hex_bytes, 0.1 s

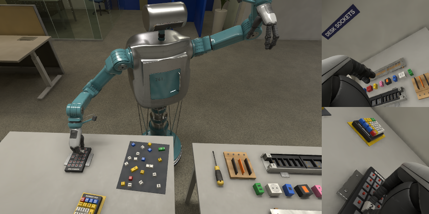R -418 783 503, -1 100 -2, -6 -2 -100, 3, tips 15 34 124, 16 59 125, 7 45 62. L 424 289 737, 0 100 0, -35 0 94, 96, tips 15 12 123, 21 -106 124, 4 -106 125. Base. Camera 819, 0 68 73, 100 0 0

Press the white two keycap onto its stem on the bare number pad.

800800800800800800FFF800800800800800800800800800800800800800800800000800800800800800800800800800800800800
